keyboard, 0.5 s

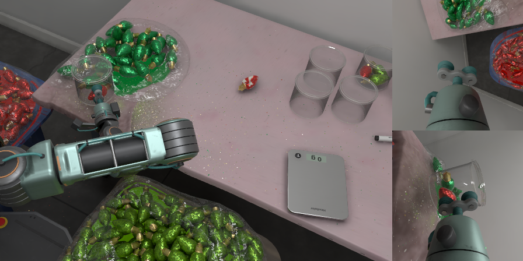R -249 1037 958, -33 1 95, 1 -100 1, 0. L -503 787 1145, 38 76 52, -67 62 -41, 40. Camera 1134, 4 78 62, 100 -5 0

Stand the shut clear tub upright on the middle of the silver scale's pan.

R> d96 s45 e16
